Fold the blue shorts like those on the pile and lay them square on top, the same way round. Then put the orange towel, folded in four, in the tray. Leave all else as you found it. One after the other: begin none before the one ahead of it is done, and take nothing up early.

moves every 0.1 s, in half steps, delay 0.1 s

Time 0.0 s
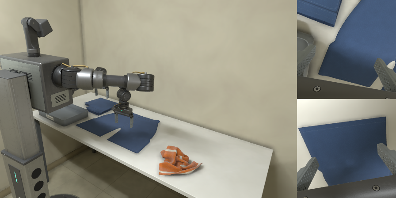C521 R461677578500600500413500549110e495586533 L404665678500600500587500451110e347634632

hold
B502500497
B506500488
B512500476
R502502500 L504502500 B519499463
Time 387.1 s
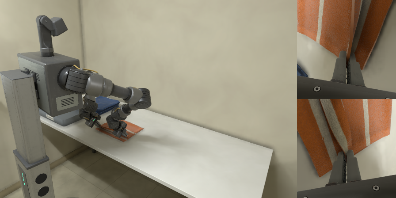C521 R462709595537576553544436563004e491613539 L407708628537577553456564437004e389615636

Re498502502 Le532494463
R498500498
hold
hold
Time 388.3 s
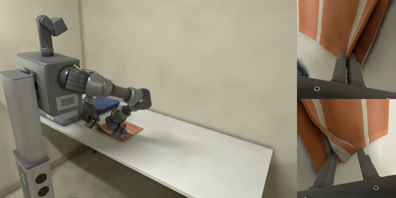C521 R462707594537576554543435562039e491613539 L406709627537575554457566438004e393614631

hold
hold
R500494500500500500509 L500498500498500500505
R500488500498500500526 L500498498496500502519
R498484498498500502500 L498496498496500504500
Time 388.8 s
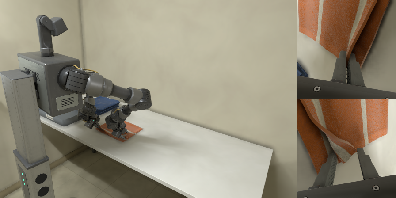C521 R462707594537576554543435562043e492613538 L406709627537576554457565438004e393614632

R496484496496500504516 L496494498494500504523
R492486492494500504500 L494494494490500506500
R489490484492500506503e505524468 L491496486486500509504
R481494473492500506500 L485496475484500511500
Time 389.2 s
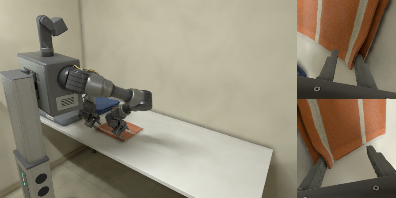C521 R461704593536578551545437564073e493614534 L406708626535579550455561435031e392611635

R477498463490500506503 L479496467484500511505
R475498465490500506500 L481496469482500511500
R479496469490500508503 L483494477482500511506
R483490477486500509500 L489490486484500511500
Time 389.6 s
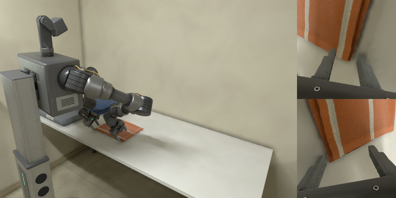C521 R457703587532583546547444568079e493621529 L402707621528587540450549428040e390607640

R487484481484500511500 L492484488484500511507e479476533
R489476484482500511500e497476536 L494476490484500509500e468484541
R491470484482500511505e502452548 L494470492486500509505e462488542
R492466488482500509500e506438552 L494468494486500509500
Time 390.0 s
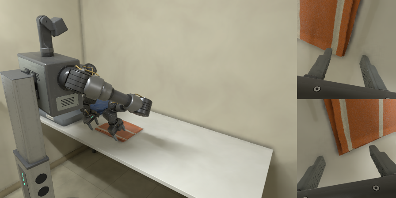C521 R454699583525589537551455573082e492620531 L400704618521593530447536423053e386602647

R494466490484500507500e506434546 L494468496488500510500
R496472494488500508500e505442534 L498474496490500506500
R498478496492502506500e505458522 L500480496494500504500
R498488498e502480512 L500490496496500504500
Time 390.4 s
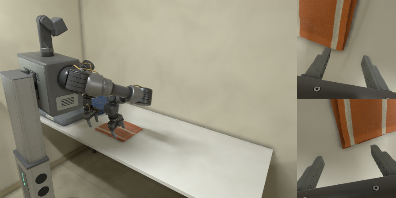C521 R452693581519594528553466578087e493608540 L399698617515596522445526421058e381597653

R498494498498500502500e498490506 L500494500498500502503
Re500498500
hold
hold
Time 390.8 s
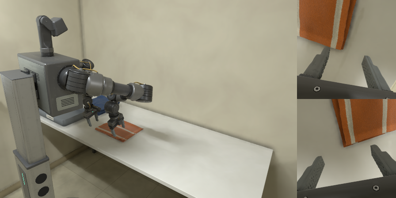C521 R452691580518595526554469578087e493605541 L399696617514597520445524420061e381596654

hold
hold
B504500500
B517500500
B533500500
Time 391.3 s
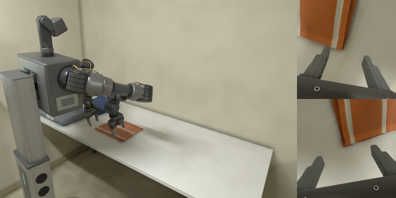C521 R453691581518595526554469578087e494606542 L400696617514597520445524420061e381596655

B543500500
B543500501
B533500501
B517500500
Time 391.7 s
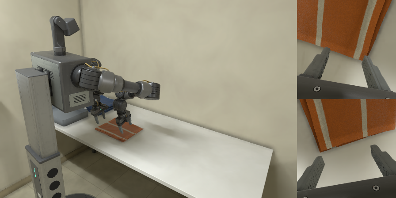C521 R466692596517595525554470578087e506606555 L413697632513597519445523420061e393596668

hold
hold
hold
hold
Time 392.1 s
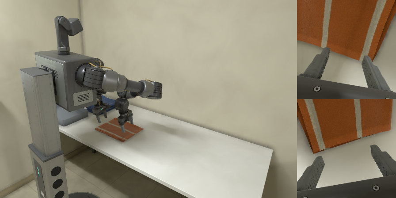C521 R466691595518595526554469578087e507605557 L413696631514597520445524420061e395596669

hold
R512508512
hold
hold
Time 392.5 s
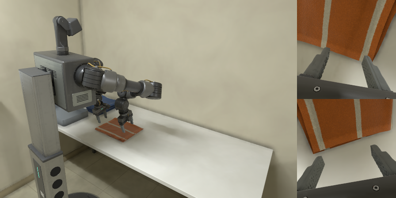C521 R467692596517595525554470578087e507606556 L414697633513597519445523420061e394596669

hold
hold
R498502502498506502500 L508500512498506502500
R494504500496512506500e495486516 L513498523496512504506
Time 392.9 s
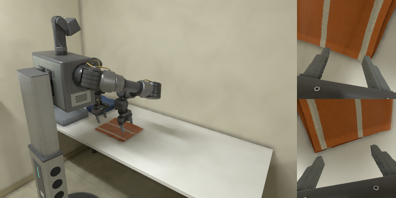C521 R466691595518595526555469578087e507605556 L413696631514597520444524420061e394596669

R486500495496518510500e491474524 L519492531494518506500
R480498493494522510500e493472528 L521490533492524506509
R474500491491528514500e489472530 L527488537492528506500
R472502493491530516500e487474527 L532490541490532508506
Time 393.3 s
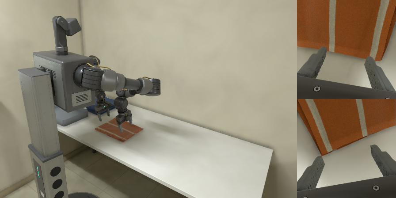C521 R462691594514597519569477569087e505600562 L418694639512599513431517430072e387591676

R474502495491532516500e487484521 L536492542490534510500
R472504497491532516500 L536494538490534508505
R472502499491532516500 L535494529490534508500
R470502501491532516500 L533494527488534508505
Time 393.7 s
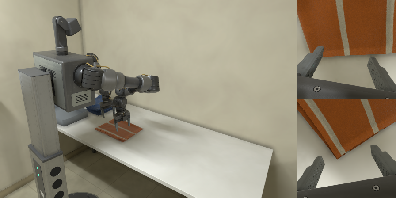C521 R456692593506599510585490552087e504599565 L425693647507600503415508448083e384587678

R472502503491532514500 L531494523490534508500
R472502507493534514503 L529498521492534508503
R472502511496534510500 L533502517494534506500
R473504513500536504506e481500523 L537502516496534502500
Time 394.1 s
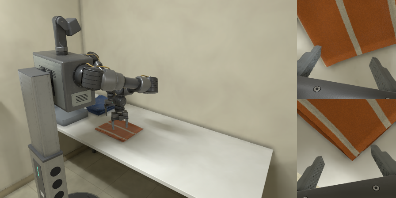C521 R451692594499600506594499533090e503601566 L431692651502600496406500467091e386585677

R471506513500536500500e475498531 L542504512500536500500
R469506515502536500500 L542506510500538498505
R469508515502536500500 L544508506500536498500
R469510517502536500505e467506531 L546508502500536500500
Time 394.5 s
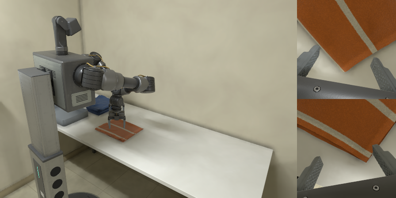C521 R445694598500600506600500504093e497602572 L440694653501600494400500495096e394585671

R469510517500536500500e465504533 L546510496500536500500
R471510517500536500500e467508529 L540512492500536500503e536516463
R469512517502536500500e467504529 L534514489500536500500e529520467
R471514517502536500500e465496531 L531514485500536500500e527522469
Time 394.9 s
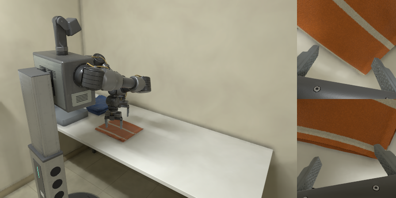C521 R439696601501600506598500482098e491603577 L448696652499600494402500518099e401587665

R477514521500536500500 L529514485500536500500e527524467
R479518525500536500500 L527518483500536500500e523528467
R483520527500534500500 L523520481500534500500e519528469
R487518525500530500500 L521520481500530498500e521522471
